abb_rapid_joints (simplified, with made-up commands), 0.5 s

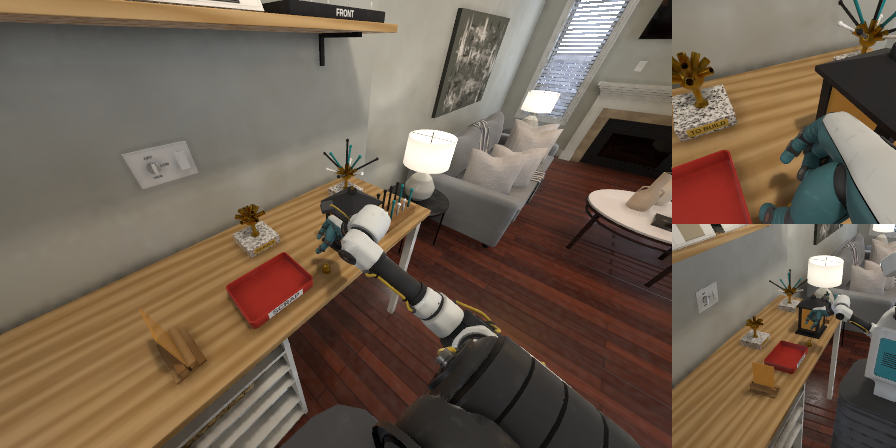R joints 5 41 126 30 -75 72, 488 -321 157, 34 46 -82, 81 -59 0, 28, tips 15 17 124, 15 77 126, 6 43 74, -10 40 66, -21 39 60. Torso joints 410. Base. Head -37 38. Camera 63 -57 625, 62 -47 -62, -61 -80 0
MoveAbsJ [4.7,41.4,125.9,29.7,-74.6,71.7], v10, fine, tool0;
g_MoveTo 28.2;
Set_thumb [15.2,16.7,124.3];
Set_index [14.9,76.5,125.6];
Set_middle [6.1,43.3,74.2];
Set_ring [-10.1,39.8,66.3];
Set_little [-21.1,39.3,59.7];
Set_torso [410.3];
Set_base [0.0,0.0,0.0];
Set_head [-37.2,38.1];

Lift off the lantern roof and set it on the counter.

MoveAbsJ [4.7,41.3,125.9,29.7,-74.5,71.8], v10, fine, tool0;
g_MoveTo 96.0;
Set_thumb [15.1,-12.0,123.4];
Set_index [20.5,106.0,123.8];
Set_middle [5.9,99.2,125.3];
Set_ring [-10.2,39.8,65.8];
Set_little [-20.8,39.3,59.9];
Set_base [0.0,-0.1,0.0];
